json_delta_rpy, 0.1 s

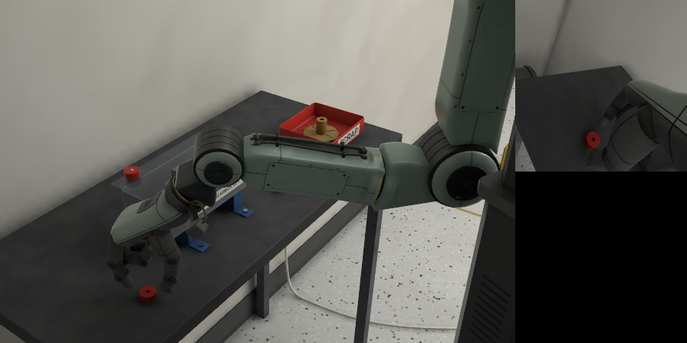R 297 412 837, 0 0 -100, 63 78 0, 26, tips 20 25 149, 20 87 150, 8 52 89, -13 49 79. Camera -471 643 1528, 74 -42 -53, -50 -87 0

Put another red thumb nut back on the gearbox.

{"arm": {"position": {"x": -0.2, "y": -0.2, "z": -4.4}, "grip": 0.17}}
